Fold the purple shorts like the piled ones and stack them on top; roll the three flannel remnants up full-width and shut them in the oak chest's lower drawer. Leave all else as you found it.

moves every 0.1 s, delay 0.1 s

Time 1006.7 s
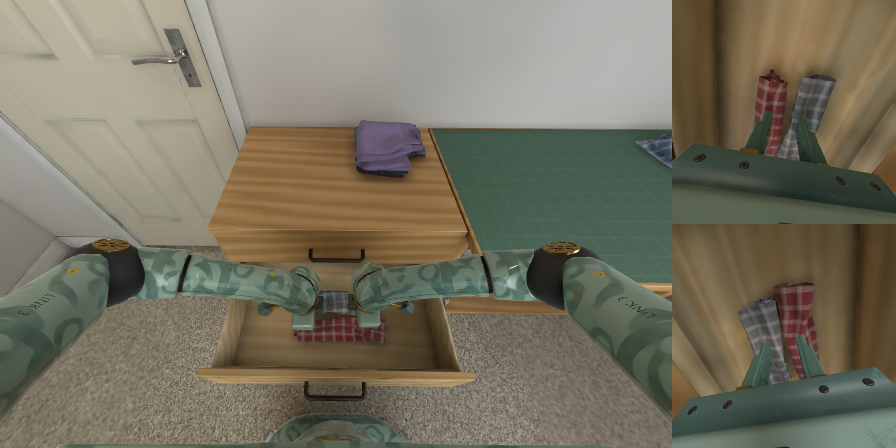C551 R520670307500599510499510401035e583580290 L484670307501599510501490599035e422579292 E500552

R497510508501500500500 L497511510501500500500
R496513510502500500500 L496514513502500500500
R497513510502500500500e490504500 L495514513502500500500
R497513510502500500500 L495513513503500500500
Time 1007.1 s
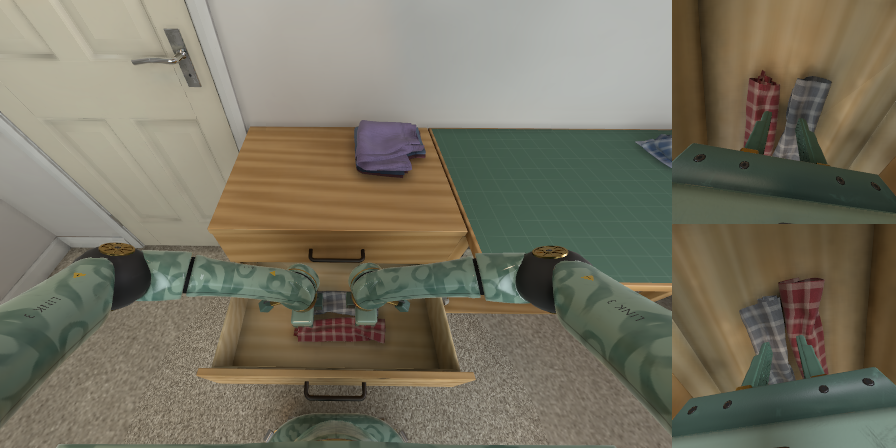C551 R519675310500599512499512401035e580582290 L483675311501599512501488599035e423581291 E500552

R497513510502500500500 L495513513
R497513510502500500500 L495514513502500500500
R498512510502500500500 L496514512502500500500
R498514506500500500500 L498515508500500500500
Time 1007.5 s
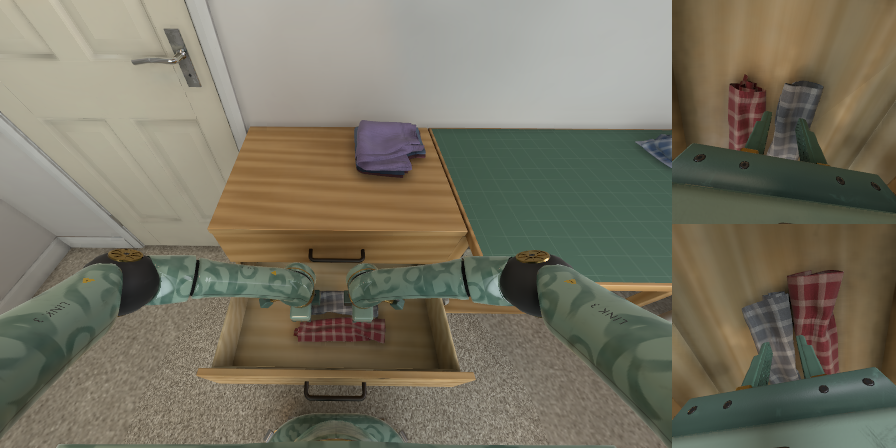C551 R518681315500599514499514401035e576584289 L481681317500599514501486599035e425583290 E500552

R499517502498500500500 L499516503498500500500
R500518500497500500500 L500517500497500500500
R500516500497500501500 L500516500497500500500
R500510499 L500510500e509503500
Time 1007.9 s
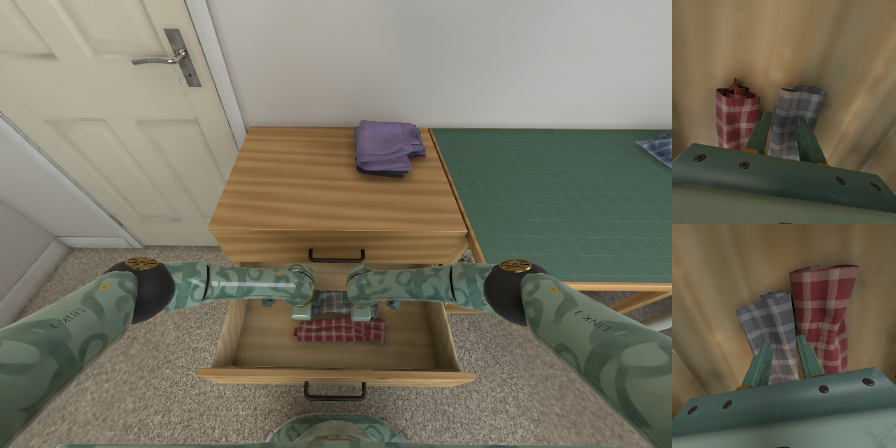C551 R517688316500599511499511401035e571588287 L480688318500599511501489599035e429587288 E500552

hold
hold
hold
R500504500 L500504500
R500508500 L500508500
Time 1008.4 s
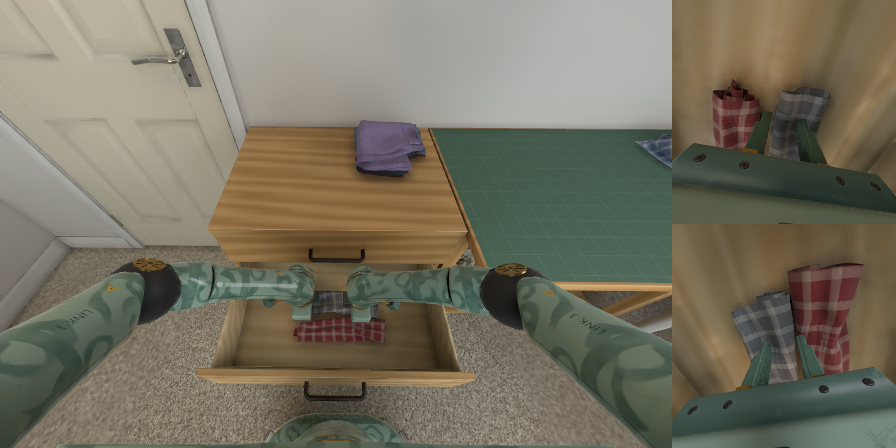C551 R517689316500599510499510401035e569589287 L480689318500599510501490599035e431587288 E500552

R500510500 L500510499
R500509500 L500509500
R500506500 L500506500
hold
